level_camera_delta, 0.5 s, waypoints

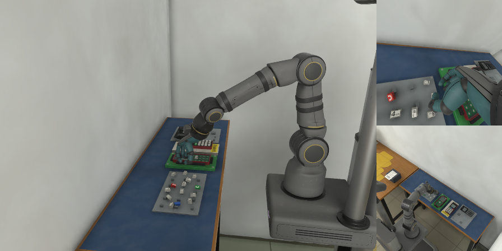R -18 494 962, -10 94 -31, -55 21 81, 11, tips 15 23 91, 15 56 91, 6 36 62. Base. Camera 538, 0 35 94, 100 0 0

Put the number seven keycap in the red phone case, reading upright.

R456519404511416519501t500500500m500500500
